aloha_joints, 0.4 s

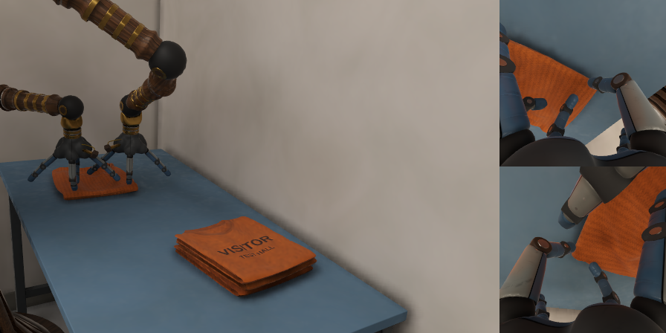R joints 58 61 -128 101 49 -58 22, 524 -209 868, 7 10 -99, 74 66 12, 45, tips 0 -32 179, 143 0 160, 0 32 179, -146 0 158. L joints 24 24 -105 98 17 -95 125, 346 -116 868, 9 7 -99, -73 -67 -12, 34, tips 0 27 179, 146 0 157, 0 -26 179, -146 0 157. Torso joints 613. Base. Camera -816 -1441 1489, 84 45 -30, 49 -87 7
[0.415, 0.417, -1.835, 1.715, 0.298, -1.659, 2.189, 0.17, 0.000, 0.027, 0.179, 0.146, 0.000, 0.157, 0.000, -0.026, 0.179, -0.146, 0.000, 0.157, 1.008, 1.063, -2.227, 1.771, 0.848, -1.012, 0.380, 0.23, 0.000, -0.032, 0.179, 0.143, 0.000, 0.160, 0.000, 0.032, 0.179, -0.146, 0.000, 0.158, 0.613, 0.000, 0.000, 0.000]

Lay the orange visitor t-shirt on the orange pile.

[0.418, 0.408, -1.835, 1.667, 0.303, -1.615, 2.164, 0.17, 0.000, 0.027, 0.179, 0.146, 0.000, 0.157, 0.000, -0.026, 0.179, -0.146, 0.000, 0.157, 0.991, 1.039, -2.235, 1.720, 0.848, -0.994, 0.359, 0.23, 0.000, -0.032, 0.179, 0.146, 0.000, 0.157, 0.000, 0.032, 0.179, -0.146, 0.000, 0.158, 0.613, 0.000, 0.000, 0.000]
